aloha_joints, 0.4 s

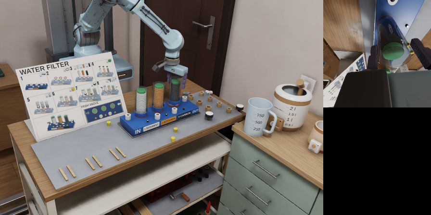R joints 7 45 43 102 -54 58 -68, 536 192 964, -1 0 -100, 95 30 -1, 68. Torso joints 566. Base. Camera 1547 -616 1584, -69 52 -51, 58 81 5
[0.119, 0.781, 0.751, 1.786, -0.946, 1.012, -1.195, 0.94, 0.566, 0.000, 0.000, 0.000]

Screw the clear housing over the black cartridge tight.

[0.123, 0.786, 0.754, 1.777, -0.953, 1.020, -1.235, 0.71, 0.566, 0.000, 0.000, 0.000]
